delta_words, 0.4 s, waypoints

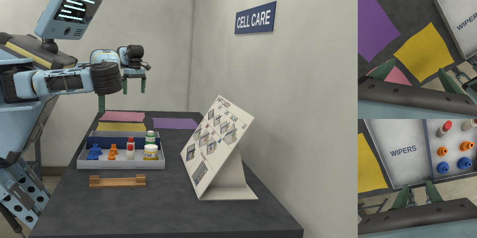R -321 289 1385, 1 100 0, 13 -1 -99, 45. L -225 255 1715, 0 100 -1, -69 -1 -73, 110. Base. Camera 462, 1 22 97, 100 -5 0

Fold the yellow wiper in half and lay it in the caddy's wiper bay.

R near 1 L near 1 B498541478
